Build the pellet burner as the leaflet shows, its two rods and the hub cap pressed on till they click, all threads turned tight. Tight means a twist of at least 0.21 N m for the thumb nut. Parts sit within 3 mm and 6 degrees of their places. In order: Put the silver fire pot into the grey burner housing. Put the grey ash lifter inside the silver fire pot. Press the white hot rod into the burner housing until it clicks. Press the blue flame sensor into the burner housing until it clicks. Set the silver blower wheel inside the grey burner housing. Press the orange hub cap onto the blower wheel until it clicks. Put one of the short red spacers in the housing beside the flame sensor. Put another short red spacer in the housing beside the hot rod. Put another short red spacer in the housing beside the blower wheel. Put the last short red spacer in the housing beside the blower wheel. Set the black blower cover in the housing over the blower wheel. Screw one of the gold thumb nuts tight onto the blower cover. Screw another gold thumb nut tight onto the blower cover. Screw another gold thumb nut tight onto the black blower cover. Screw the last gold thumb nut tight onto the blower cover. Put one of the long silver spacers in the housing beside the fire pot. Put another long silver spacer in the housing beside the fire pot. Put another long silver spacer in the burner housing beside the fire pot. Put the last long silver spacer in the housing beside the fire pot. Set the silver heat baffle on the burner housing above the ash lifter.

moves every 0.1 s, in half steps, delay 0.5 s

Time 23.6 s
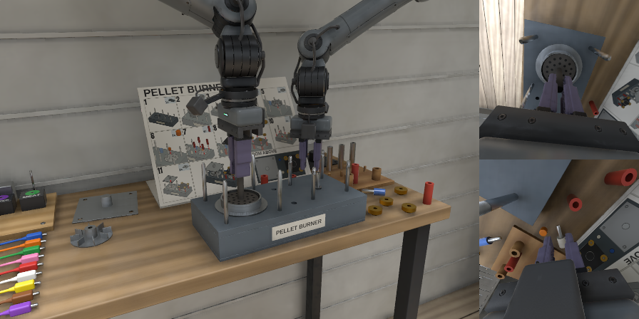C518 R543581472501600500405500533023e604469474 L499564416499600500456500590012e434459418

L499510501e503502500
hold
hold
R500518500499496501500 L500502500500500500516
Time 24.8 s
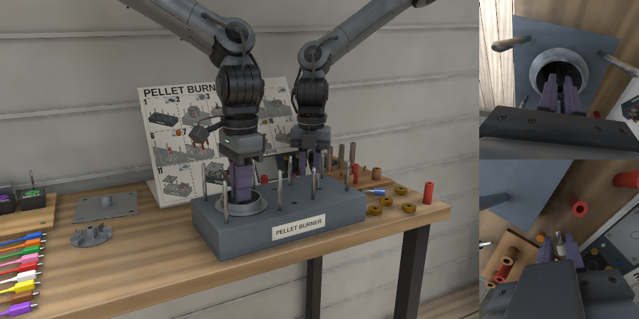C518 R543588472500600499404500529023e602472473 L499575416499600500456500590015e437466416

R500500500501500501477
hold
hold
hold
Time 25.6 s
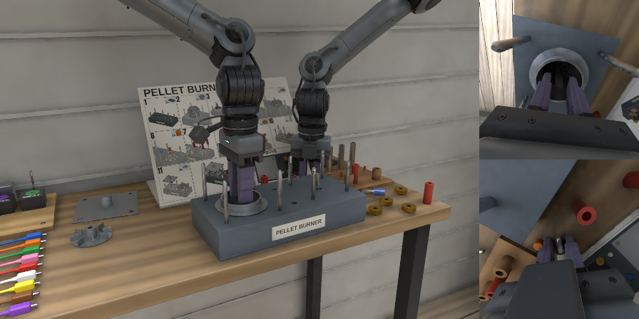C518 R543593472499600500404499529022e600475471 L499575416499600500456500590028e437466416

R500478500e501484510 L500476500
R499452499500496500500 L501452501501500499500
R490426490498482504500 L505434506506500486500
R484414474495464510500 L510428505512500472504
R474420458495446518500 L510430505518502461500
R470430448495432524500 L514434506518502455500e394472411
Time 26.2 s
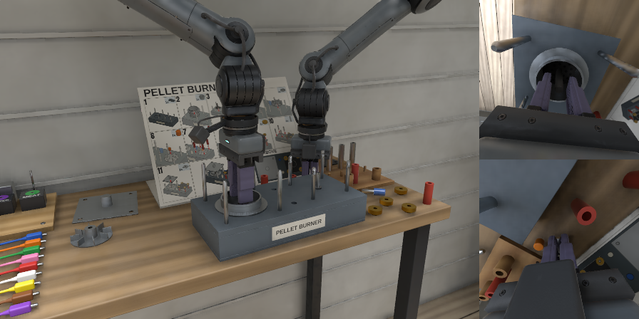C518 R543593472499600500404499529009e600475471 L499575416499600500456500590028e437466416

R471440443498426527500 L517434506520502454500e404478398
R469446444502426528500 L517432509523502454500e414486389
R468450445505428531500 L515434508523502454500
R468452445509428533500 L514436506520502457500
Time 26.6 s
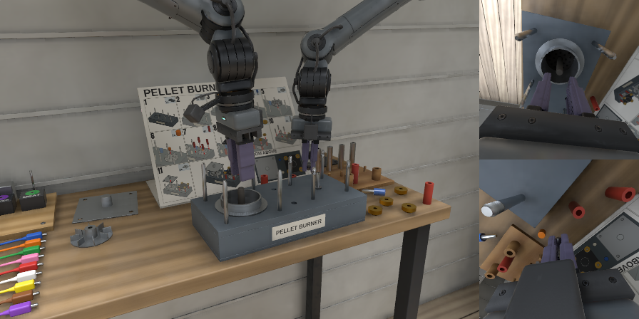C518 R541578469496600499401496516009e605467475 L500562417510599505456500590028e427459413

R470458445513428534500 L510448507517500465500
R470466445515430536500e520490495 L505464506513500476500
R469474444517432536500 L504484502507500487500
R469478447522434537500 L501496501
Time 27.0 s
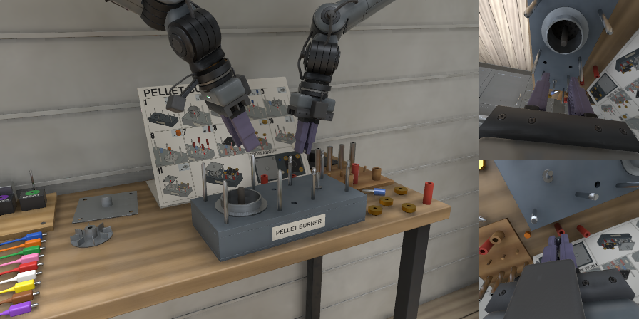C518 R534564458479597491410477463009e613459476 L504547418542589519458501591032e406454392

R470482445524436540500
R469482447527438540500
R470482445530442540500
R472482450530446540500
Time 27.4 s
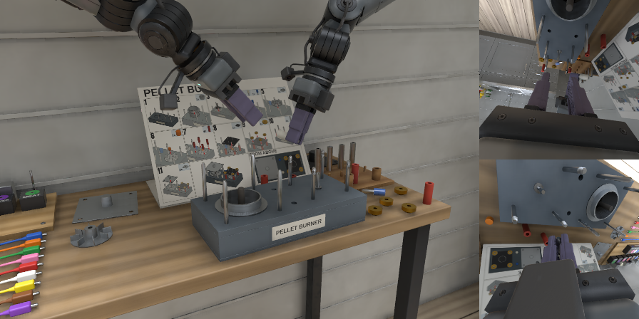C518 R528555445462591483451464421009e618457475 L506535419563572529459500591032e398453374

R480488461525458532500e499510496
R485490476519472523500e496506498
R493496487510486513500 L500500500
hold
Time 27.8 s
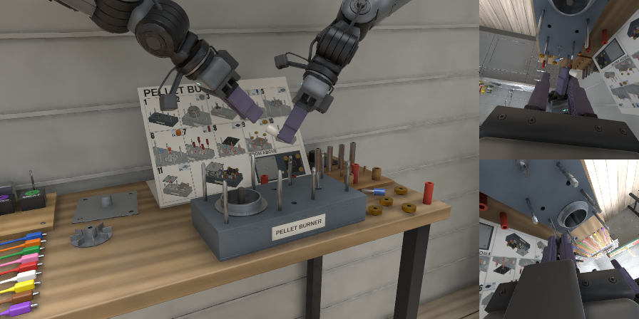C518 R521551433446581476505474403009e621459473 L506535420564571529459500591032e397454373

R500500500
hold
hold
hold
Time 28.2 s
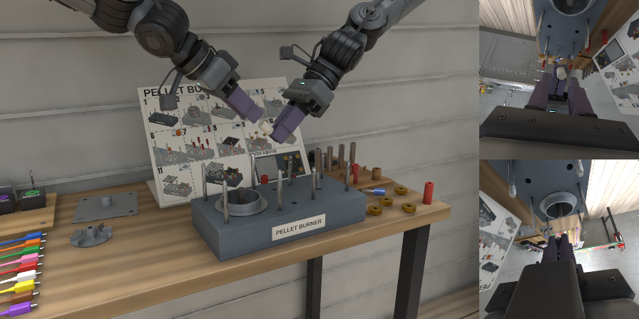C518 R516548425436571472539498408009e621461472 L506535420564571529459500591032e397454373

L514516506
L526530514499500501500
L531532515
L527528511500500500477
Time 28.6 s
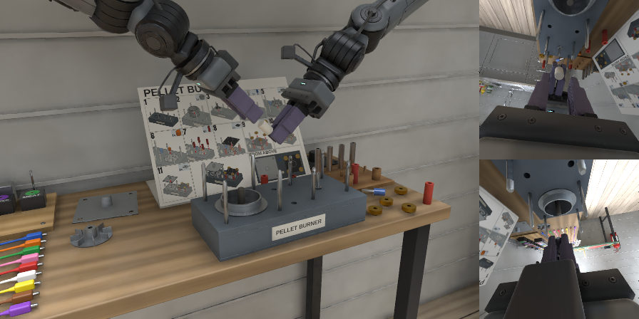C518 R515548424435570471540500409009e621462472 L506535420564571529459500591032e397454373

L515516505500500500500
hold
L499500501
hold
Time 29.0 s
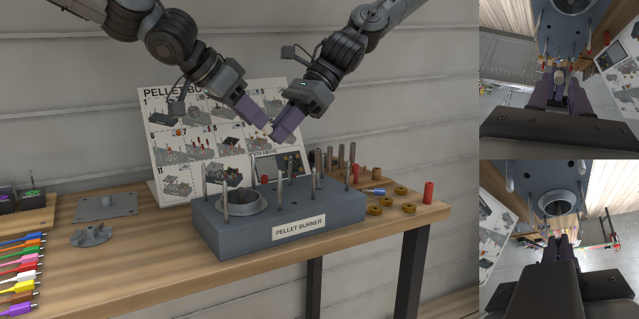C518 R515548424435571471540500408009e621462472 L509538421564571529459500591032e399457377

hold
R500500500500498500516
hold
hold
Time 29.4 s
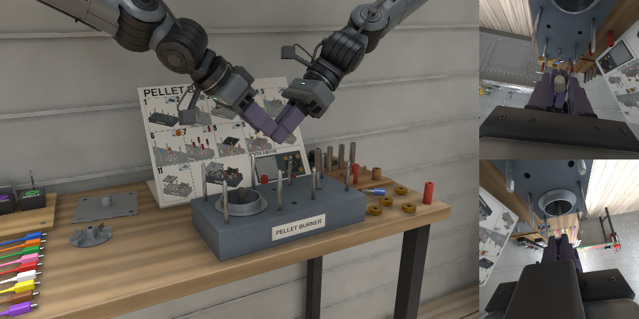C518 R515548424435571471540500408009e621462472 L513542422564571529459500591027e402460381

hold
hold
hold
R503498500
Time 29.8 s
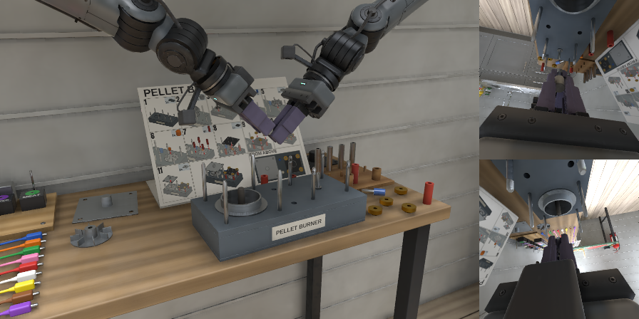C518 R515548424435571471541500409009e621462472 L512542423564571529459500591017e402460381

R515484508
R531470515499504499500 L500500500499500501500
R549468523489518488500 L507506499495500510500e512494530
R560474529477532478500 L513514496490498518500
R560488531468544469500 L521522494485498528500
